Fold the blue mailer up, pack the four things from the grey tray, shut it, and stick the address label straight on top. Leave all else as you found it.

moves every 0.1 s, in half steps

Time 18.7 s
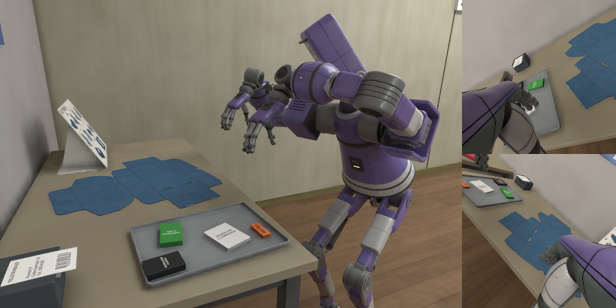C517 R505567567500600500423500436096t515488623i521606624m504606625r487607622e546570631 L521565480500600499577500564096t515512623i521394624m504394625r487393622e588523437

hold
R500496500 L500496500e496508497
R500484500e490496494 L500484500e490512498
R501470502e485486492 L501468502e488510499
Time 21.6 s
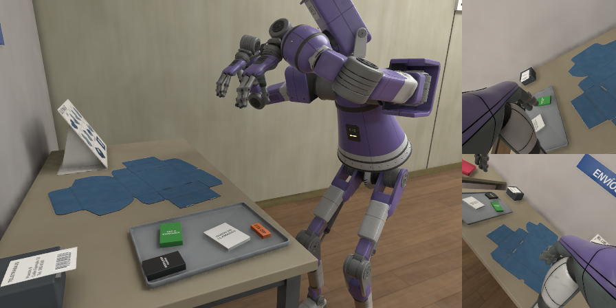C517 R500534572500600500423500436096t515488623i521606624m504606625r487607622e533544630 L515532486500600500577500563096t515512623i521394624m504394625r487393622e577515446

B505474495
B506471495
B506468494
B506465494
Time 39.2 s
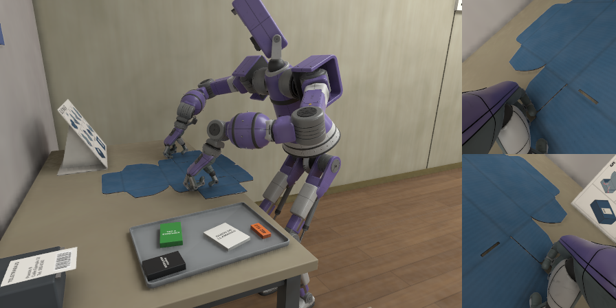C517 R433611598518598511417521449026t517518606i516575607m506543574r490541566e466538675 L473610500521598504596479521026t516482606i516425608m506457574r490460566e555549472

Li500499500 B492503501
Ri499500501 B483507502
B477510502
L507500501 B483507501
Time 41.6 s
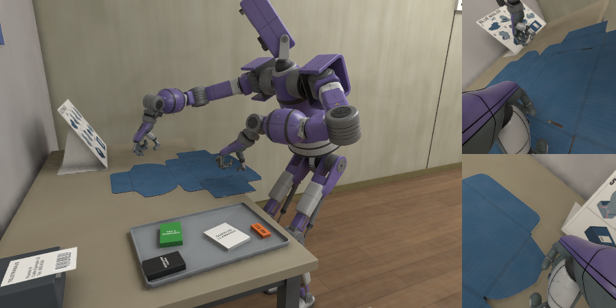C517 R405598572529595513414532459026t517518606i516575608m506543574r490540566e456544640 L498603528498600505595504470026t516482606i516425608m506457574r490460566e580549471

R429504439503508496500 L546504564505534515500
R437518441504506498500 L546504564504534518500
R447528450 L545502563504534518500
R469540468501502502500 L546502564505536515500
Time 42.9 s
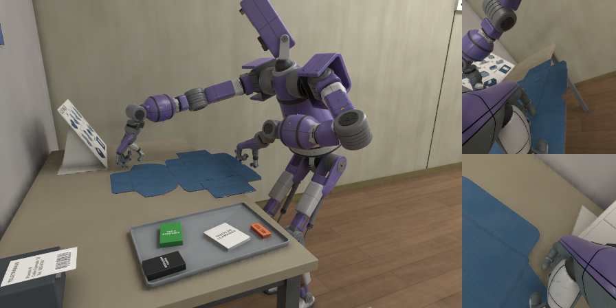C517 R393607560532594514414534463026t517518606i516575608m506543574r490540566e457544609 L512604548484598513576521439026t516482606i516425608m506457574r490460566e588552472

Lt538474501i501468507m499489531r500501516
Lt549454490i504451502m497447550r497475547
Lt536441474i507449490m498403527r493424546
Lt507441466i508469487m500405493r493403515
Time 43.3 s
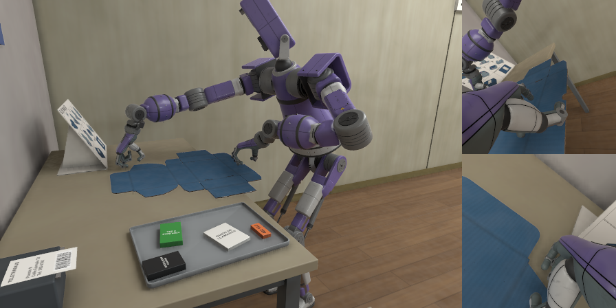C517 R393607560532594514414534463026t517518606i516575608m506543574r490540566e457544609 L512604548484598513576521439035t569438599i520374611m504403627r487432616e588552472

Lt489459475i506487490r496427486
Li504494493m501482485
Lt491492495i502495494m500495495r500490491
L500504500t495497499m500498498r500494494
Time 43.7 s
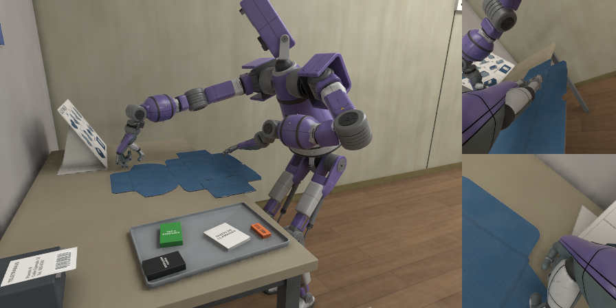C517 R393607560532594514414534463026t517518606i516575608m506543574r490540566e457544609 L512604548484598513576521439029t560398574i526359599m504348603r483360603e588552472

L499526503
L498548505t498500502m500500499
L498560505t499500501m500500499
L497556504e495524509
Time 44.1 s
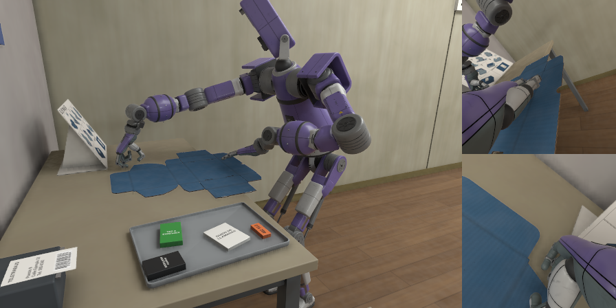C517 R393607560532594514414534463026t517518606i516575608m506543574r490540566e457544609 L511610549484598513576521439029t556396574i526357597m504347602r482355598e588557474

L499546503
L501534502
L503526501m500500501
L500522500m500501501
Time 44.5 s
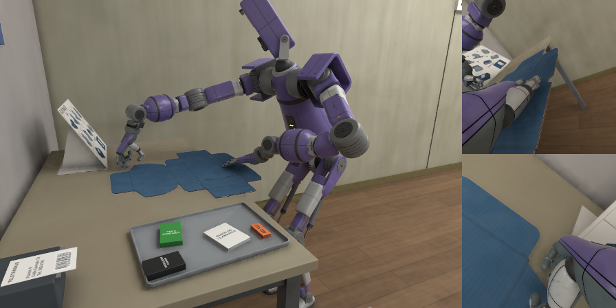C517 R393607560532594514414534463026t517518606i516575608m506543574r490540566e457544609 L511620549483598513576521439030t556396574i526357597m504345600r482355597e588560475

L500516500r500500499
L500510500
Lm500502503r500502502
Lr500501502
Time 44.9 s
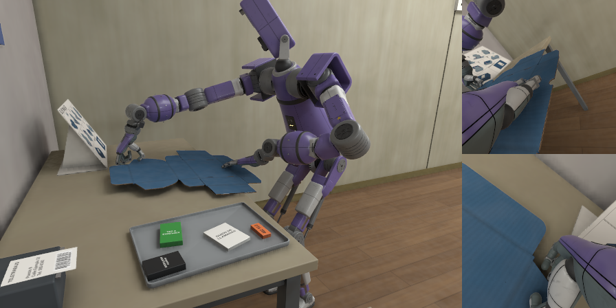C517 R393607560532594514414534463026t517518606i516575608m506543574r490540566e457544609 L511621550482597514576523439031t556396574i527357597m504344599r482353595e588561476

hold
R512500506 Lm500504505r500503504
R526500512
R535502517 Lm500505506
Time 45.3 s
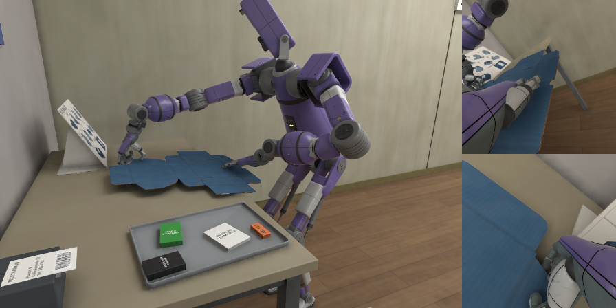C517 R396607561531594514414534463026t517518606i516575608m506543574r490540566e456546614 L511621550482597514576523439030t556396574i527357597m504345600r482353596e588561476

R534500515 L501502502498498496500
R524492509499500503500 L502488513498484496500r500503503
R513486505496500506500 L499472527499470498500r500503503
R507482501495500509500i500499499 L489464534501462502500m499503503
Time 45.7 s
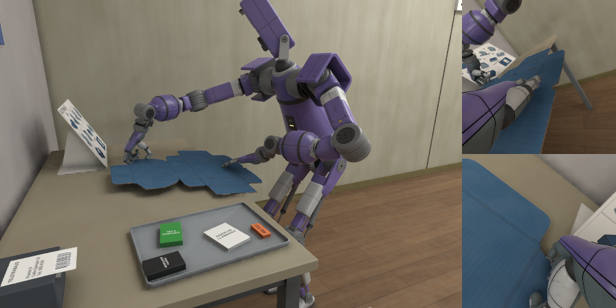C517 R400606563530595513413532463027t517518606i516576608m506544574r490540566e456548624 L511619551481597513580523444029t556396574i527357597m505348604r483356599e591565479

R504482503497500508500e498490523 L475468536503460505500m500500499r500499499
R501488502497500504500 L450482539502458508500m500498497r500498498
R500494500498500501500 L425494542502458508500m500497497
L411502542502460508500e431582588
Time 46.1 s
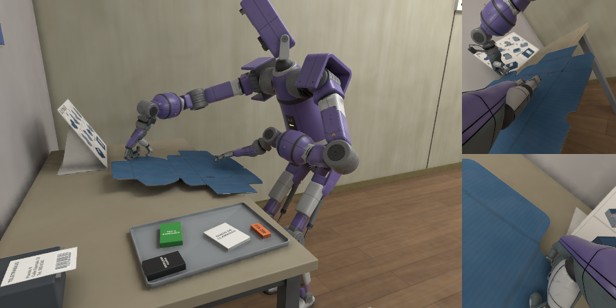C517 R401603563526596511412528462027t517518606i516576608m506543574r490540566e456546627 L504614559474596509591527470029t556396574i527357597m504348603r482355598e586581492

R499500498i500499499 L411506542502462508500e430568591
L427512537499468507500
Rm500500501 L448518527498476505500
L470528516500488504500
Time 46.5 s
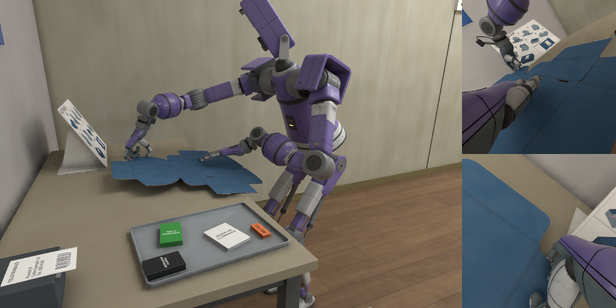C517 R401603563526596511412528462026t517518606i516576607m506543574r490540566e456546627 L488616566469595502595531493029t556396574i527357597m504347602r482355597e574592508

L486534509
L496538506
L498536505
Rm500501500 L500526504
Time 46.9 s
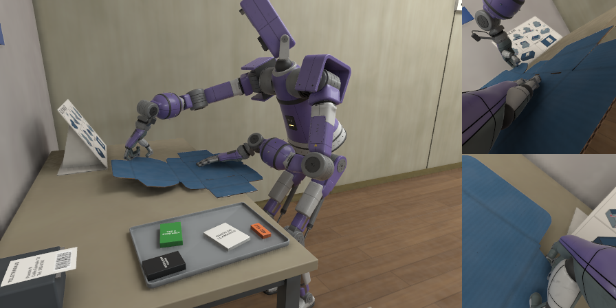C517 R401603563526596511412528462027t517518606i516576608m506543575r490540566e456546627 L484623568466594501594534497031t556396574i526356595m503344599r482354596e576594512

hold
Ri500498499 L503512501r501503503
Lm502504504r501503504
R500496500 Li501502503m502504505r501504505
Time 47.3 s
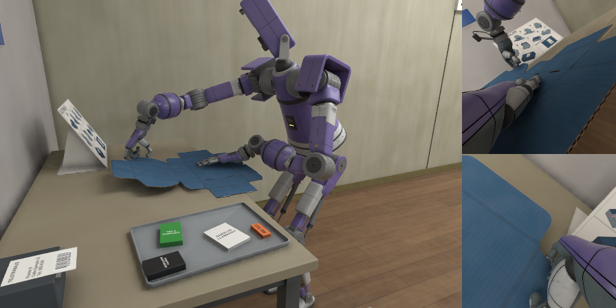C517 R401603563526596511412528462027t517518606i516576608m506544574r490540566e456546627 L484623568465593501593535497032t556396574i526354594m503343598r482353594e577595512

R508480503498500505500 Lm502505506
R517458507496500511500 Li501503504
R526440512493500514500i500497499 Li501504505m503507508r501505505
R534430515493500517500m500499500 Lr501505506
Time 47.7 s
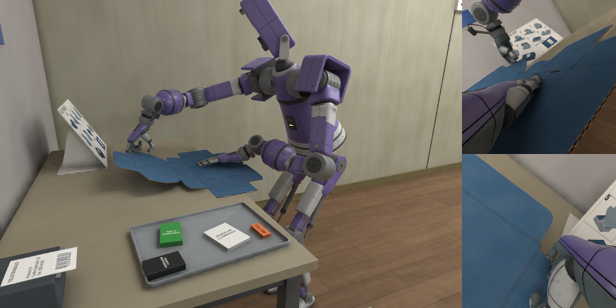C517 R403598564521597509410523462028t517518606i516577608m506544575r490540566e456545634 L484623568464593501593536497032t556396574i527355595m504344599r482353595e577595512

R543422517492500520500 Lm502507508r501505506
R552420522491500522500 Lm502507508r501505506
R563422525491500522500i501495498e515472573 Lm502507508
R571430528490498520500e518472571 Lm502507508
